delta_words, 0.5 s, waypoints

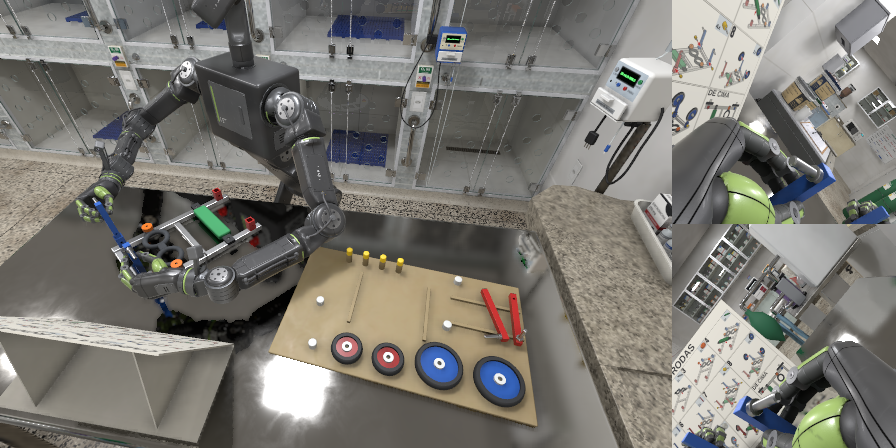R -601 596 660, 69 3 -73, -73 2 -69, 8, tips 15 31 124, 25 54 125, 6 55 125, -10 43 56, -22 42 51. L -457 603 516, -71 1 70, 70 0 71, 8, tips 15 -35 124, 24 -59 125, 6 -59 125, -10 -43 56, -22 -42 51. Base. Camera 725, 1 69 73, 100 -1 0

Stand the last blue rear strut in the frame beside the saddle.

R down 12 close 8t504528489i497488495m499486493r500500500l500500500 L down 11 away 1 tipaway 0 close 8t504473489i497513494m499514493r500501500l500500500 B500500500
